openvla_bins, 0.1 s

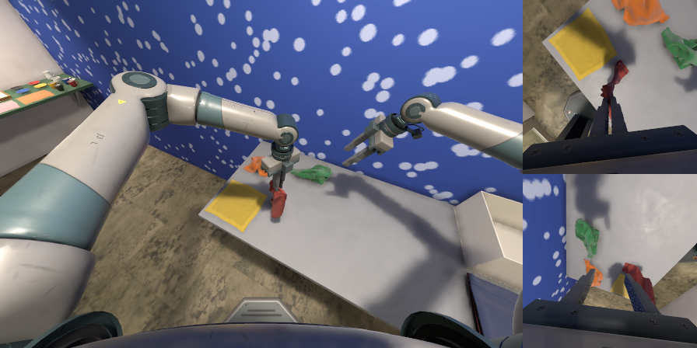R 340 -73 688, -33 41 85, -33 80 -51, 70. L 64 48 681, 0 66 75, 83 -42 37, 6. Base. Head 0 49. Camera 840, 0 -66 -75

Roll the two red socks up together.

128 128 128 128 128 128 140 128 128 128 128 128 128 11 128 128 128 128 128
